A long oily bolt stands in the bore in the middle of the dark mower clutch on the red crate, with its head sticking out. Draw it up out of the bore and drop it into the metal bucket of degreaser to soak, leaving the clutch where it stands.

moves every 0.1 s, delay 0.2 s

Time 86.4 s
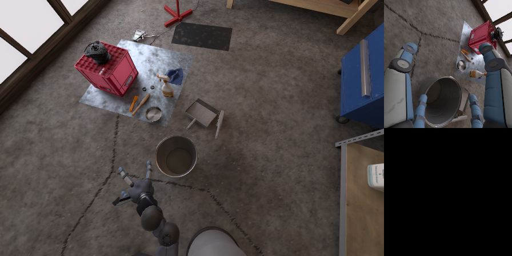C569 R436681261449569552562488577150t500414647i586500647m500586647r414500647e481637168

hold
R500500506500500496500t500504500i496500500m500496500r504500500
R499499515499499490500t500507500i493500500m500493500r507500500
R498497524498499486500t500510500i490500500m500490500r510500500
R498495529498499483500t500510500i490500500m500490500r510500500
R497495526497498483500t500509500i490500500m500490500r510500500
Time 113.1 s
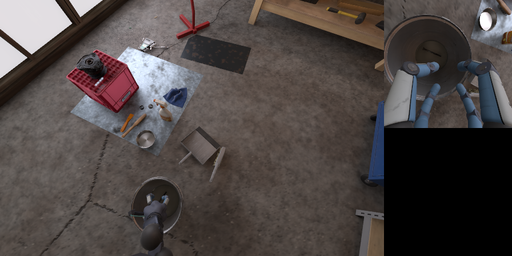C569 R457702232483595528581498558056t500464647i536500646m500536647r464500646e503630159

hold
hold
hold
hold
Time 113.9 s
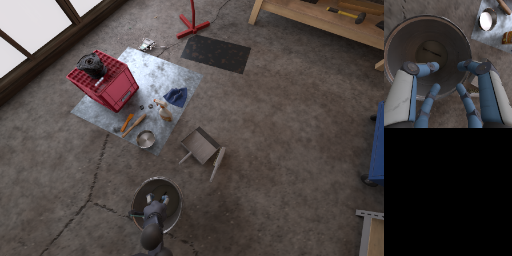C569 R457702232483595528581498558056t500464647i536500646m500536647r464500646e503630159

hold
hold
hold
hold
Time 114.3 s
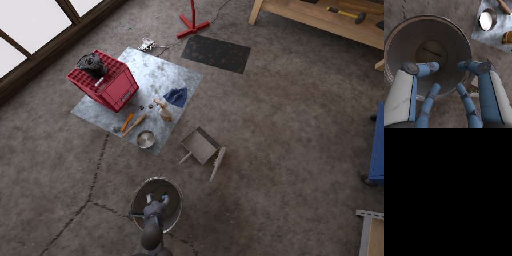C569 R457702232483595528581498558056t500464647i536500646m500536647r464500646e503630159

done
